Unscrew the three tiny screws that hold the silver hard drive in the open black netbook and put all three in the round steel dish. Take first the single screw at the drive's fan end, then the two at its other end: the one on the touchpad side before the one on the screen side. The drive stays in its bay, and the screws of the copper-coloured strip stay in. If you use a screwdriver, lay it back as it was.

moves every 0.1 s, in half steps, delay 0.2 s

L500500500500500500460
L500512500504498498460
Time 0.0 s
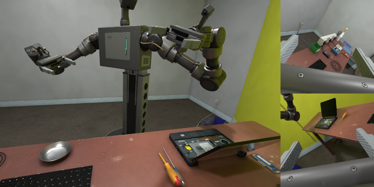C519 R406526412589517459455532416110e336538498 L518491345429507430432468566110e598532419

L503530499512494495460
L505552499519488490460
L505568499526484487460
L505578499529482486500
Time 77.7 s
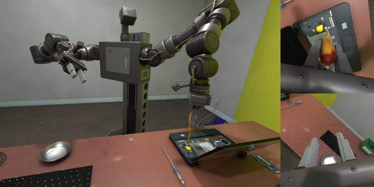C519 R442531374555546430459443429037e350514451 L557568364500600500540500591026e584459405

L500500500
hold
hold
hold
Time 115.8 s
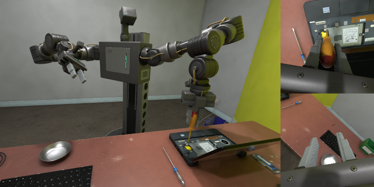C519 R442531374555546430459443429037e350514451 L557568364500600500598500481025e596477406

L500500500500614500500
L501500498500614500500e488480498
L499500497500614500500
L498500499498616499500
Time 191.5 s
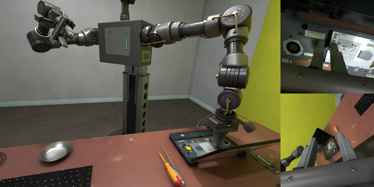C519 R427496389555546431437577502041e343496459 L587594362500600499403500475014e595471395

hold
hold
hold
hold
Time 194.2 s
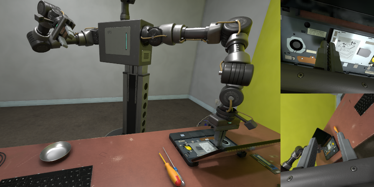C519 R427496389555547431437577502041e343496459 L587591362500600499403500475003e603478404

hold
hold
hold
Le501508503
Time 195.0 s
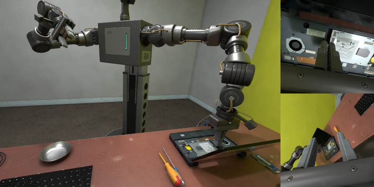C519 R427496389555546431437577502041e343496459 L587591362500600499403500475003e604481406

Re502500501 Le502508504
hold
hold
hold
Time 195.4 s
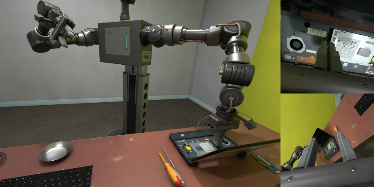C519 R427496389555547431437577502041e343496459 L587591363500600499403500475003e604481406

Re502500501 L499474506500502500500e510490515
L490446510497504501500e516478528
L458436508493506501500
L425448503491510500500
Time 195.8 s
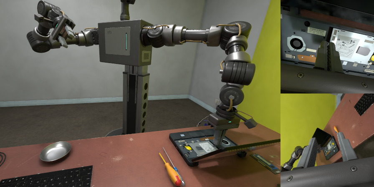C519 R427496388555547431437577502041e343496459 L587589363500600499403500476003e604481407

L398472493490512501500
L386490486490512501500
L381500483488512500500
L378500484488514500500
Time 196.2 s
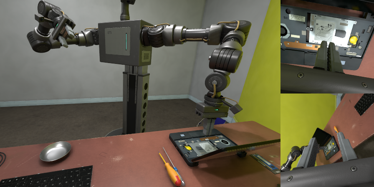C519 R427495389555546431437577502041e343496459 L571580363499600492402498482003e606479409

L380500485487514502500
L379500486489514503500
L380500485488512500500e438540435
L380500485488512500500e428536432
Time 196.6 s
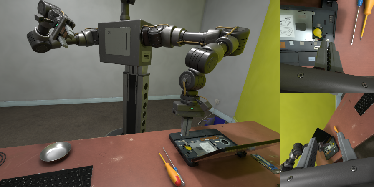C519 R427495389555546431437577502041e343496459 L547580360498599484400496492003e599487400

L380498485488512500500
L379500486488514500500
L381500487488514500500e408524436
L379500486487512502500e397502434
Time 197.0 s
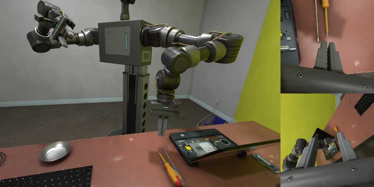C519 R427496389555547431437577502041e343496459 L523580357495597477400495501003e585495387

L380498485487512502500e392484436
L382498485488512500500e386480442
L382498485488514500500e384486452
L382498485488514500500e387498463
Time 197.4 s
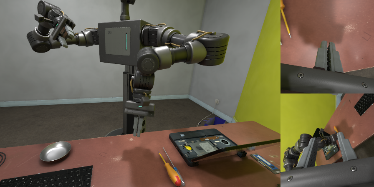C519 R427496389555547431437577502041e343496459 L499580354492595469401495510003e565497374

L379498486488512500500e384496469
L379498486488512500500e382492477
L382496485487512502500e390498488
L381498487487514502500e395504495
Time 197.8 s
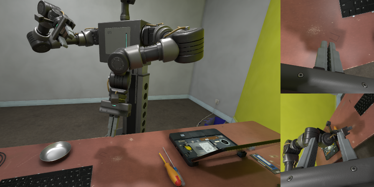C519 R427496389555547431437577502041e343496459 L475580352489592463402496519003e541495366

L381498487487514502500
L382498485488514500500
L382498485488512500500
L384502485487512502500
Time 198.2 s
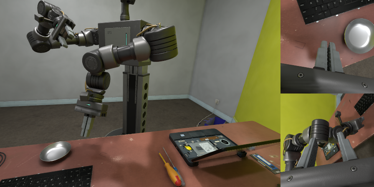C519 R427496389555547431437577502041e343496459 L450579349485589457404498529003e519495364

L406524483489512503500
L435546481492510502500
L467556481495506501500
L487550483496504500500
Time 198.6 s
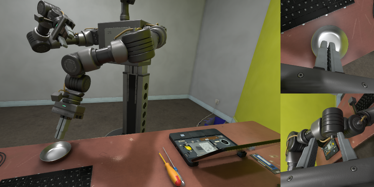C519 R427496389555546431437577502041e343496459 L429582346481585452407500536003e500498368

L499532490497502501500
hold
hold
hold
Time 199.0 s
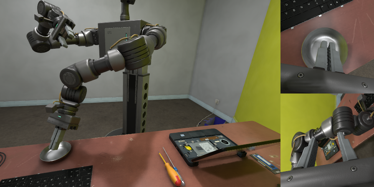C519 R427496389555547431437577502041e343496459 L426590343479584450408500539003e496504370

hold
L500502500
L500508500
L499512502
L499512502
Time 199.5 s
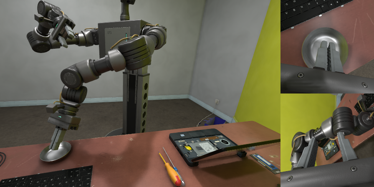C519 R427496389555546431437577502041e343496459 L426590343479584450408500539003e497504370

L500512500
L500512500
L500512500
L500508500
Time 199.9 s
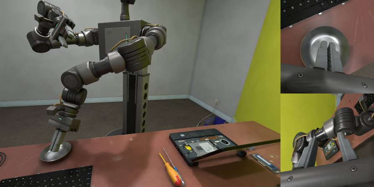C519 R427496389555546431437577502041e343496459 L426593343479584450408500539003e496505371

L500508500
L502506501
L502506501
hold
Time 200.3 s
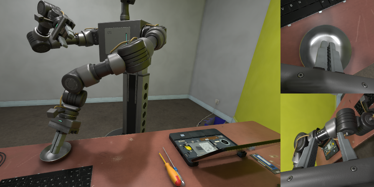C519 R427496389555546431437577502041e343496459 L426595343479584450408500539003e496506371

L500504500
L500504500
L500500500
hold
hold
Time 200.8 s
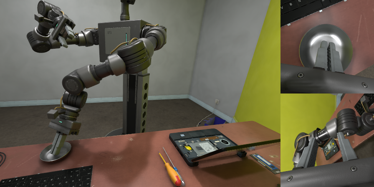C519 R427495389555546431437577502041e343496459 L426596343479584450408500539003e496507371

hold
hold
hold
L500500500500500500510
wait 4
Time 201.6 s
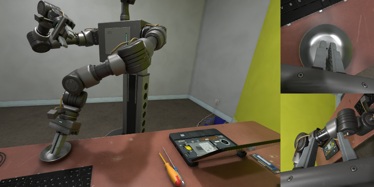C519 R427496389555546431437577502041e343496459 L426596343479584450408500539013e496507371

hold
L502474508
L507448516502498501500
L523422520504494500500
L543416522508492498500
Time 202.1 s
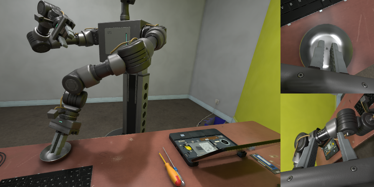C519 R427496389555546431437577502041e343496459 L426595344479584450408500539013e496506371

L562416521512488500500
L579428520514486499500e551438479
L594456517514484499500e558428480
L607482517514484496500e568438481
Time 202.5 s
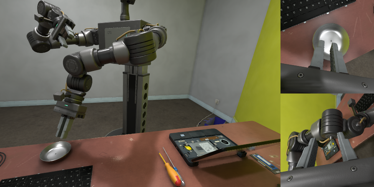C519 R427496389555546431437577502041e343496459 L434579348481586453406498534013e503498367

L614502519515484497500e582470489
L616508518515486497500e596488493
L616510515514486499500e601498500
L616508515514486499500e603494506
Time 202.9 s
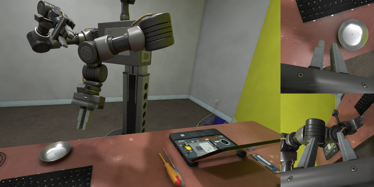C519 R427496389555546431437577502041e343496459 L454573351487591460403496524013e517487363

L614508519514484499500e604500511
L614506519513484498500e601496516
L612508518513486498500
L613508516514486499500
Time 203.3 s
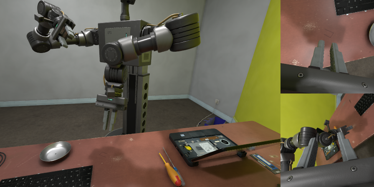C519 R427496389555546431437577502041e343496459 L477575354491594467401495513013e538486364

L613508516514486499500
L612506518514486499500
L612506518513486498500
L610506517513486498500
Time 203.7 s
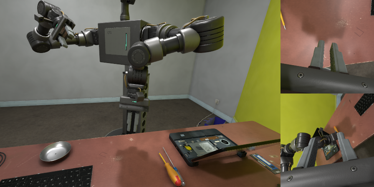C519 R427496389555546431437577502041e343496459 L500576358494597476400495503013e559486370

L612506518514486499500
L612506518514486499500
L612506518513486498500
L610506517513486498500
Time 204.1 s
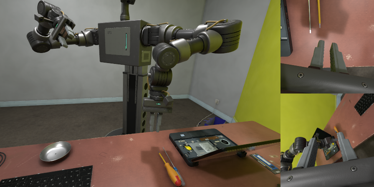C519 R427496389555546431437577502041e343496459 L522577361497599484400496493013e579485381

L610508517513484498500
L605512514512484500500
L584530506512488500500
L557550498510492499500
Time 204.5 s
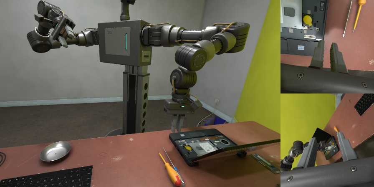C519 R427496389555546431437577502041e343496459 L544579364499600493402498483013e594484394

L527556490505494499500
L510548490503496499500
L501526494
L501510498
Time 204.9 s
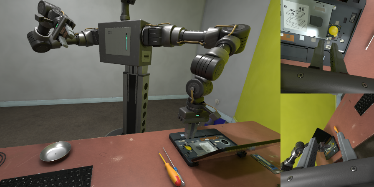C519 R427495389555547431437577502041e343496459 L557587364500600500403500476013e597485397

hold
hold
hold
hold
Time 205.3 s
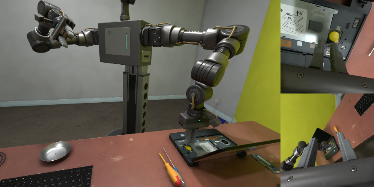C519 R427496389555547431437577502041e343496459 L558591363500600500403500475013e596486396

hold
L497498501
hold
L498498499
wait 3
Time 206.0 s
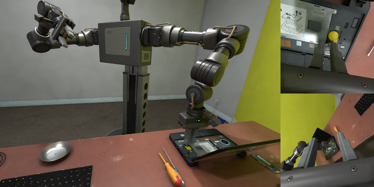C519 R427496389555546431437577502041e343496459 L557591363500600500403500475013e596486396

L500502500
L500508500
L500512500
L500510500
L500508500
L502506501
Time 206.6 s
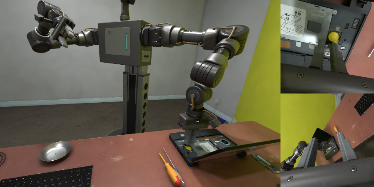C519 R427496389555546431437577502041e343496459 L557592363500600500403500475013e595487395

L502506501
L500506500
L497506501
L499504502
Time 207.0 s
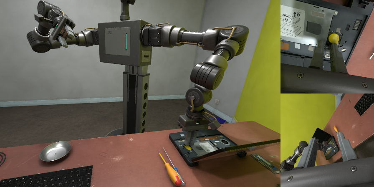C519 R427496389555546431437577502041e343496459 L557593363500600500403500475013e595487395

L500500500
hold
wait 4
L500500500500500500487
hold
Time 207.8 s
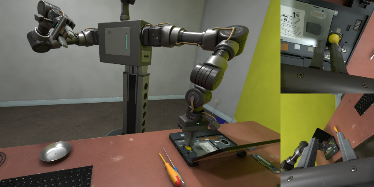C519 R427496389555546431437577502041e343496459 L557594363500600500403500475013e595488395

hold
hold
hold
hold
hold
